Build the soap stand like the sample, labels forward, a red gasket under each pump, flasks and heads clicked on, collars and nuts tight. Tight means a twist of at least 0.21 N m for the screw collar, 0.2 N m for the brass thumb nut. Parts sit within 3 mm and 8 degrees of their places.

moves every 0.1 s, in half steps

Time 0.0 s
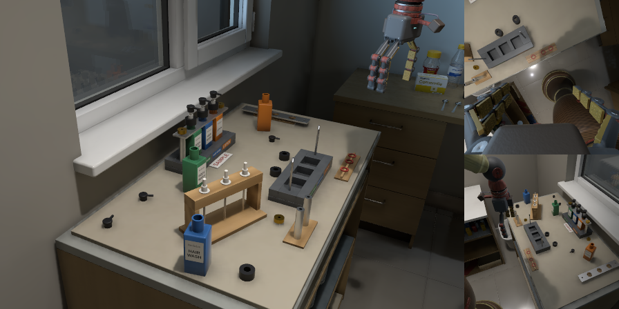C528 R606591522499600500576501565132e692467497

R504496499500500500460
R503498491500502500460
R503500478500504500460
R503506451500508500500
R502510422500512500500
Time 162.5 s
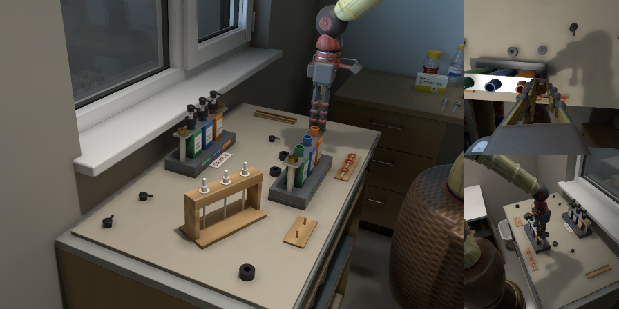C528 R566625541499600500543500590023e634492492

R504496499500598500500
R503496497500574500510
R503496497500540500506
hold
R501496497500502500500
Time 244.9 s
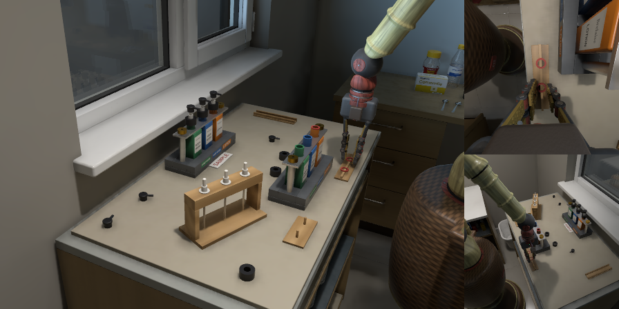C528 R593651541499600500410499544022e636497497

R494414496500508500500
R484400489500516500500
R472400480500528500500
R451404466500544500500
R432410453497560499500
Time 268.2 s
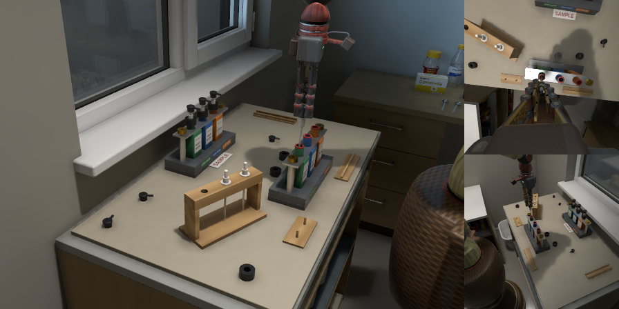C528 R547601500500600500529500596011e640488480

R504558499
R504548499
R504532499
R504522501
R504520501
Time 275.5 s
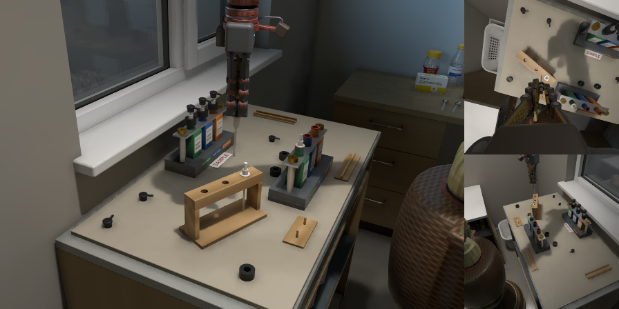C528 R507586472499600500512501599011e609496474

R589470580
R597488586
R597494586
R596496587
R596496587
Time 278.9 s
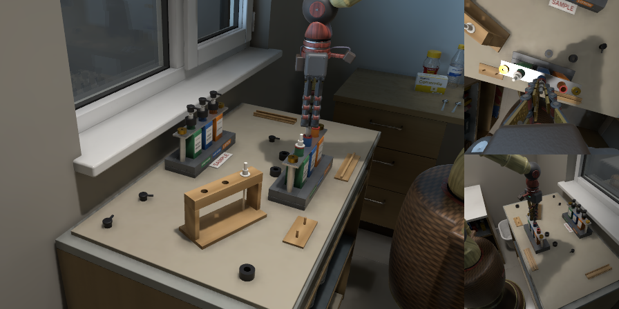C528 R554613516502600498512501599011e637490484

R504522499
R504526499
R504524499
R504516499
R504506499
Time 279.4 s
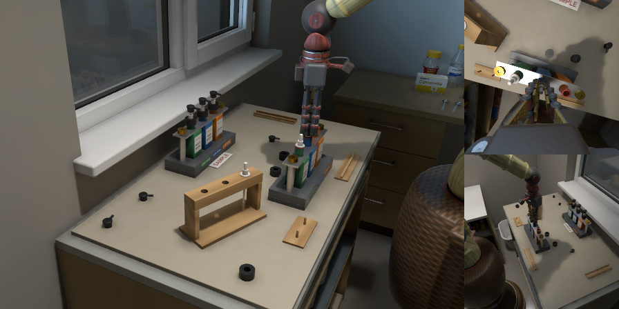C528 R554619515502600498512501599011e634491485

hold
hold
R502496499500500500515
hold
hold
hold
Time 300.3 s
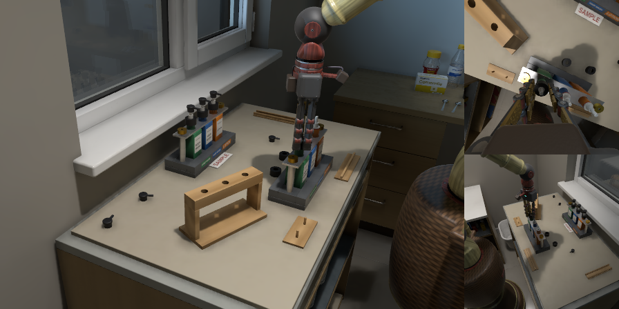C528 R547620500500600500500500600031e631492482

hold
R503502501
R501496502
hold
hold
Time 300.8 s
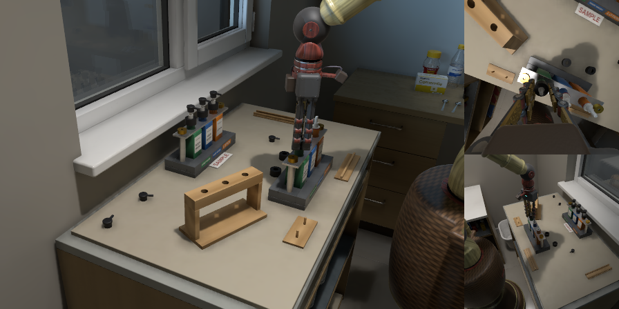C528 R547620501501600500500500600030e630492482

R504498499
R504500499
R504504501
R503504501
R502502499
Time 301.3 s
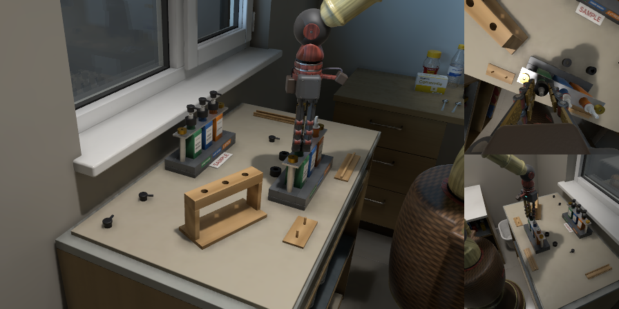C528 R547621501500600500500500600030e630492482

hold
hold
R503500501500524500500
R504498501500554500500
R504498501501588502500
R504498501501610502500
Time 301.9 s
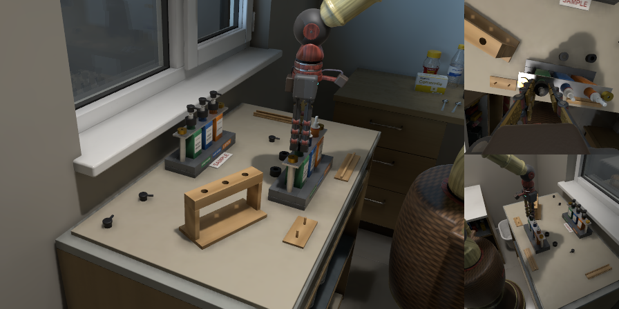C528 R547621501500600500534500594030e630492482

R504498501500622500500
R504498501500626500500
R504498499500626500500
R504498499500626500500
R504498499502626499500
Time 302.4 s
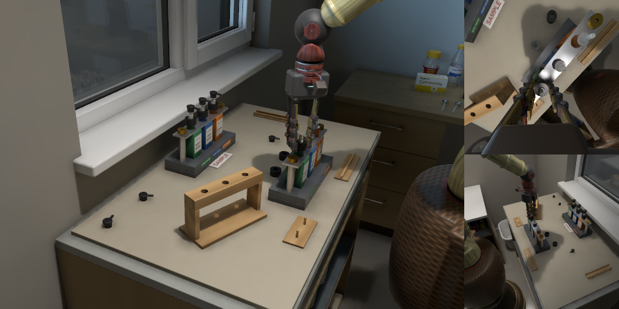C528 R547621501499600499599501513030e631492482

R504498499502626499500
R504498499502626499500
R504498499500626500500
R504498499500626500500
R504498499502622499500
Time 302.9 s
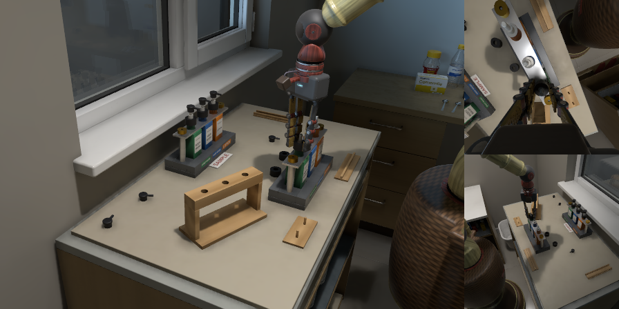C528 R547622500499600499564500423030e631492482

R504498499502600499500
R504498499500574500510
R504498499500542500509
hold
hold
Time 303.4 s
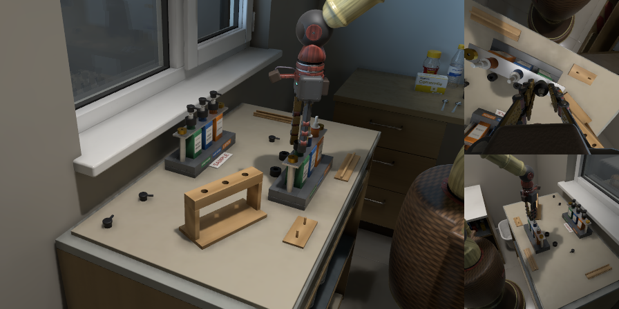C528 R547622500499600500502500400035e631492482

hold
hold
R502496499500496500500
R502496499500476500500
R503496501500448500500
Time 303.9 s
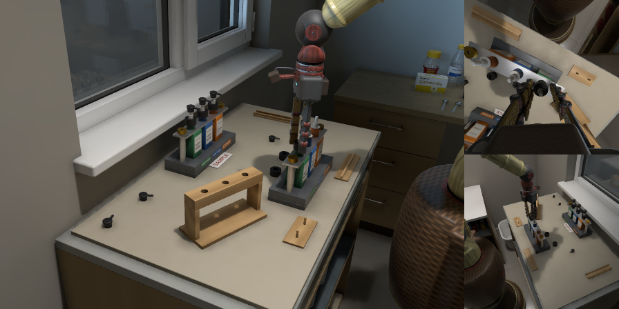C528 R547622500499600500508500400040e631492482

R504496501500414500500
R504494501500390500500
R504494501500378500500
R503494501500374500500
R502496499500374500500
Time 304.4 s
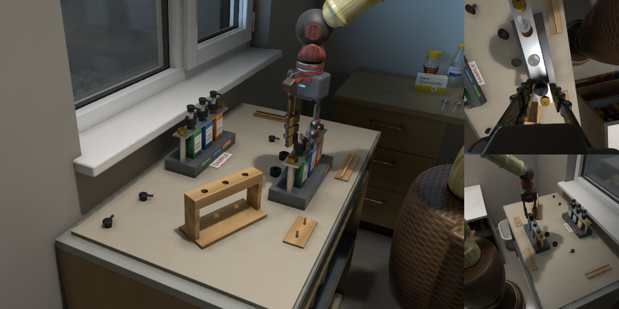C528 R547621500499600500585501447040e631492482

R502496499500374500500
R503496501500374500500
R503496501500374500500
R503496501500374500500
R502498499500374500500
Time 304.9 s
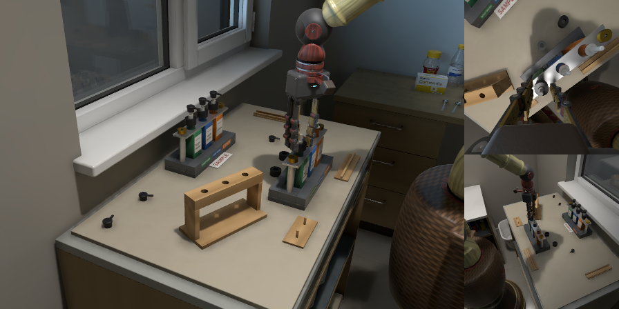C528 R547621501499600500585501553040e631492482

R502498499500374500500
R502498499500374500500
R503496501500374500500
R503496501500374500500
R503496501500374500500
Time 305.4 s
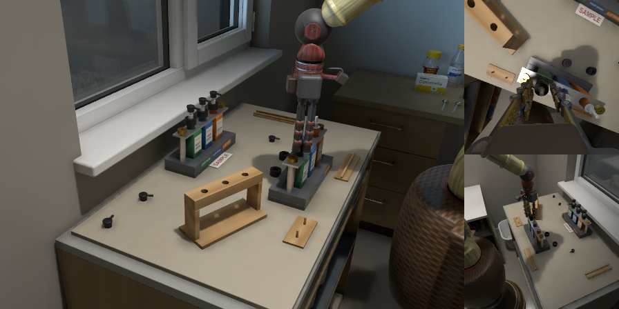C528 R547621501499600500489500599040e631492482

R502496499500374500500
R504498499500374500500
R504498499500374500500
R502496499500374500500
R502496499500374500500
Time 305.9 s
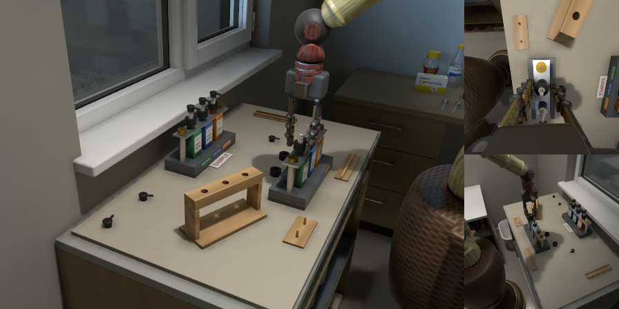C528 R547621501500600500406500534040e631492482

R502496499500374500500
R504498499500374500500
R504496499500374500500
R504496499498380501483
R502496499498400501500
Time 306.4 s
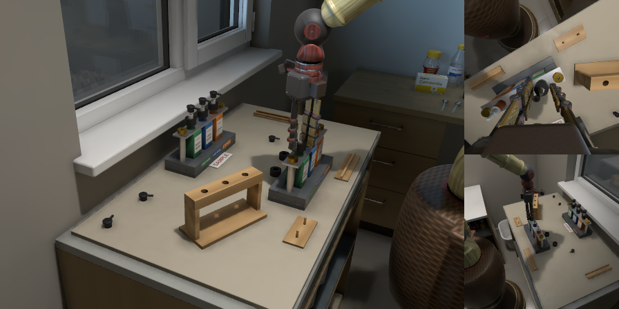C528 R547621500500600500427500431040e631492482

R502498499500426500500
R502498499501458502500
R504496499
Re488494502
hold
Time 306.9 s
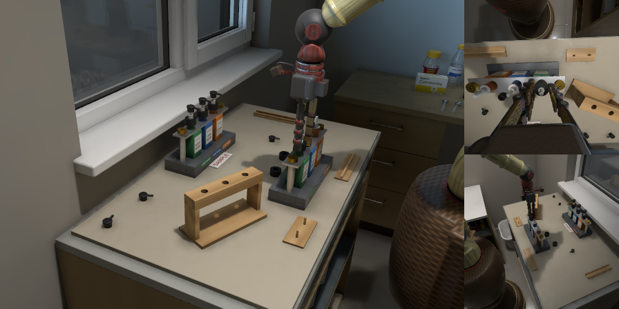C528 R547621500499600500456500410031e631492482

hold
hold
R502496499500526500500
R503496501500554500500
R503496501500586500500
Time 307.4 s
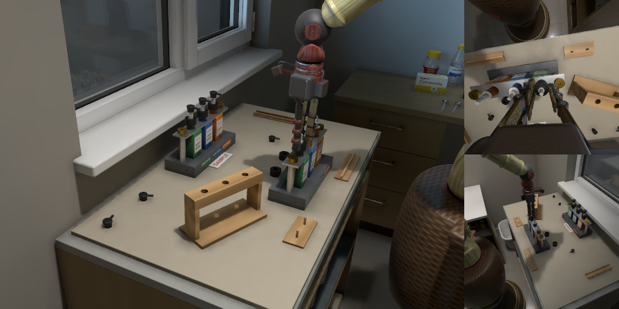C528 R547621500499600500440500420030e630492482

R503496501500610500500
R504496499500624500500
R504496499500626500500
R504496501500626500500
R503496501500626500500
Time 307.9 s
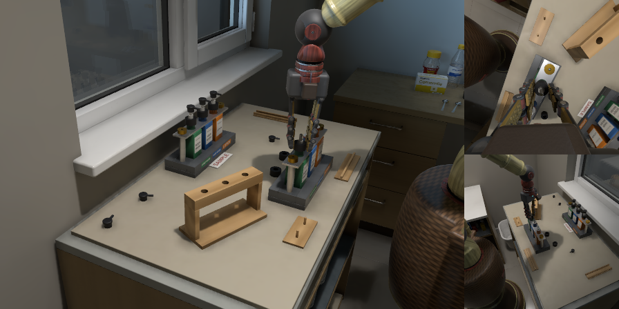C528 R547621501499600500401499511030e631492482

R503496501500626500500
R502496499500626500500
R504496499500626500500
R504496501500626500500
R504496501500626500500
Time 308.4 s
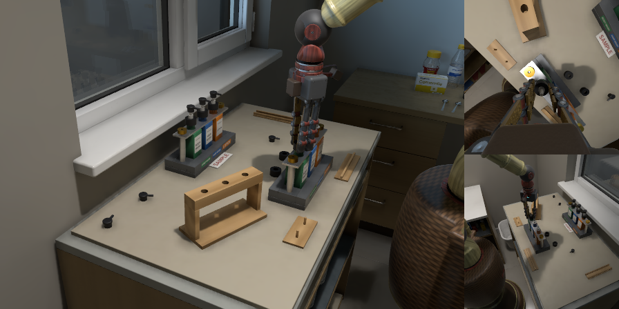C528 R547622501499600500456500590030e630492482

R504496501500626500500
R504496499500626500500
R504496499500626500500
R504496499500626500500
R504496499500626500500
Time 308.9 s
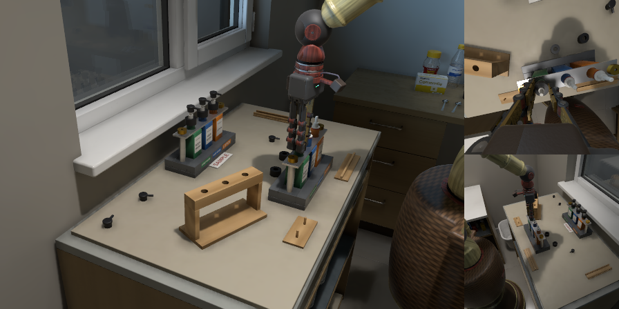C528 R547622501499600500570501572030e631492482

R504496499500626500500
R504496499500626500500
R504496499500626500500
R504496499500626500500
R504496499500626500500
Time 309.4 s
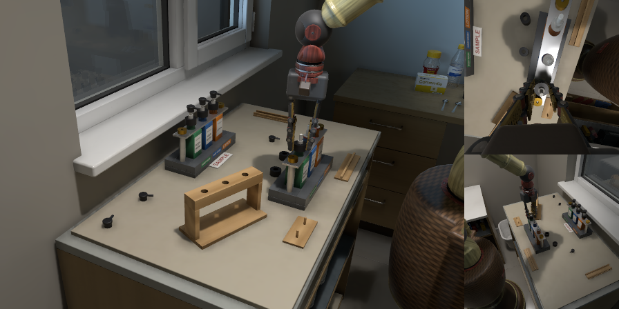C528 R547622500499600500595501469030e631492482

R504496499500626500500
R504496499500628500500
R502496499500624500510
R502496499500602500500
R502496499500574500500
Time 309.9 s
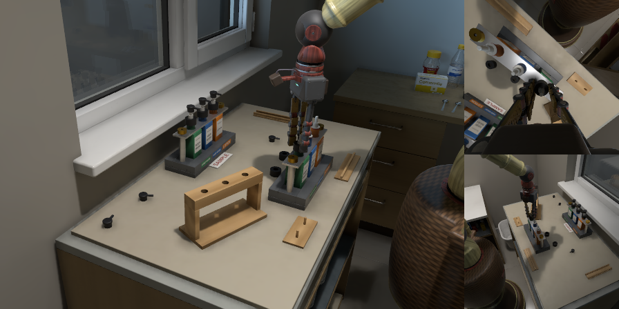C528 R547622500499600500520500402031e631492482

R504496499500540500500
hold
hold
R503496501500500500500
hold
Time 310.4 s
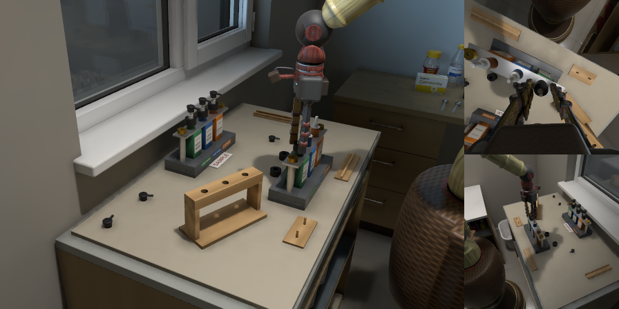C528 R547622500499600500502500400041e631492482

hold
hold
R502498499500476500500
R502498499500448500500
R504498499500416500500
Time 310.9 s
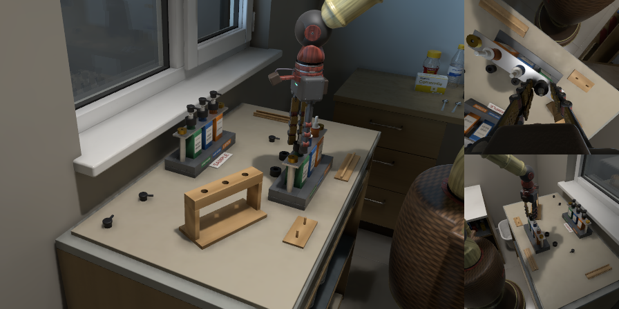C528 R547622500499600500525500403041e630492482

R504496501500394500500
R504496501500382500500
R503496501500380500500
R502496499500380500500
R502496499500380500500
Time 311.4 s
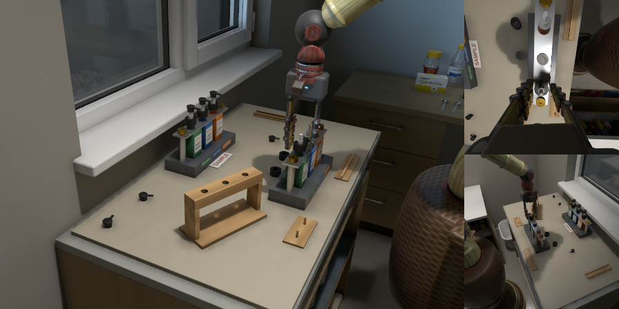C528 R547622500499600500596501473041e630492482

R504496501500378500500
R504498501500378500500
R504498501500380500500
R503498501500380500500
R503496501500380500500
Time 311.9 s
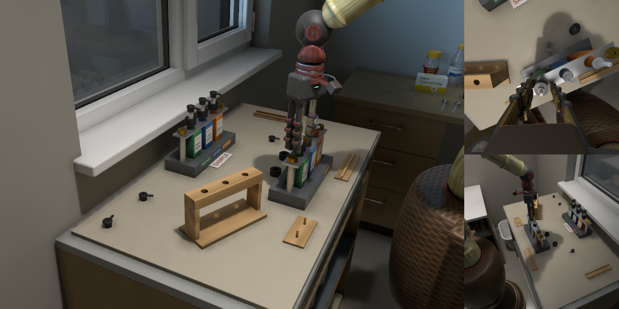C528 R547622501499600500570501572041e631492482

R502496499500380500500
R502496499500378500500
R502496499500378500500
R502498499500380500500
R502498499500380500500
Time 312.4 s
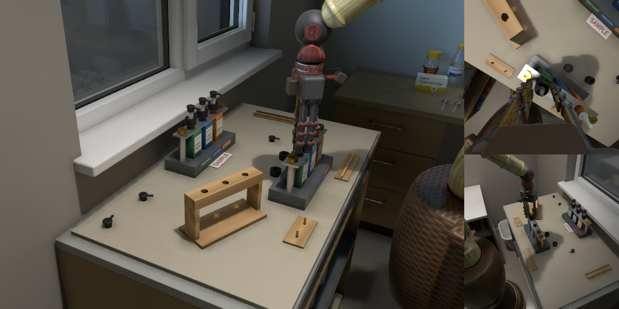C528 R547622501499600500481500598041e631492482

R502498499500380500500
R504496501500378500500
R504496501500378500500
R502496499500380500500
R502496499500380500500
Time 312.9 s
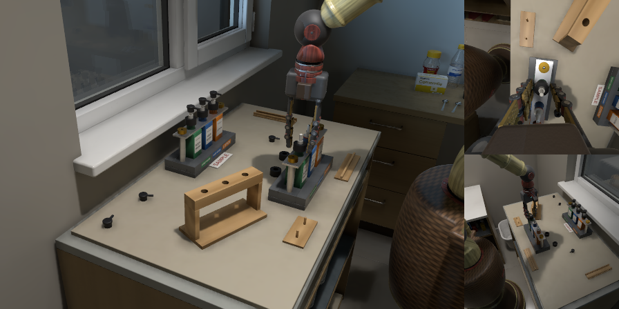C528 R547622501500600500402500520041e630492482

R502498499500380500500
R504496499501380502500
R504496499501382502482
R504496499500402500500
R504498499500428500500
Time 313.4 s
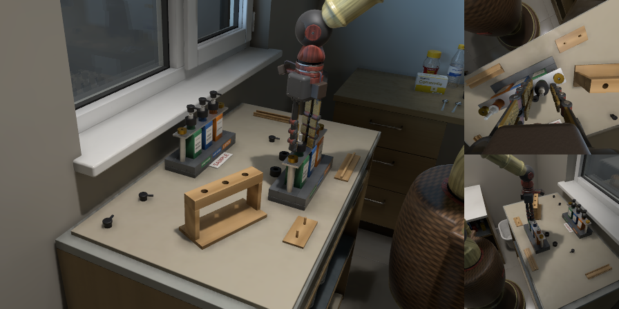C528 R547622500499600500428500431038e631492482

R502498499500462500500
R502496499500486500500
R502496499
hold
hold
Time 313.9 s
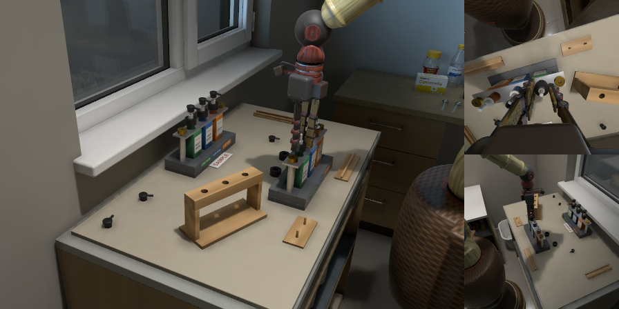C528 R547622500499600500436500423031e630492482

hold
R502496499500526500500
R502496499500554500500
R503496501500586500500
R503496501500610500500
